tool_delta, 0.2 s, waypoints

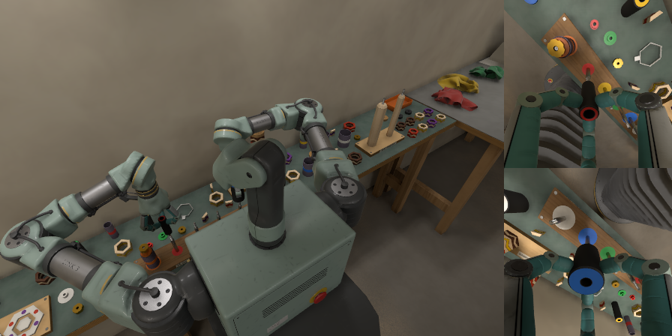R -103 730 663, 0 100 0, -76 0 -65, 39, tips 0 -30 132, 23 12 132, -24 13 132. L -331 731 529, 0 100 0, -35 0 94, 20, tips 0 19 132, 16 -8 132, -16 -8 132. Base. Camera 924, -5 69 72, 100 7 0

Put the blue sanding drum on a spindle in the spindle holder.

R500500523500500500485t500504498i491496496m510497495 L500500524500500500484t500497498i496503497m504503497 B500500500
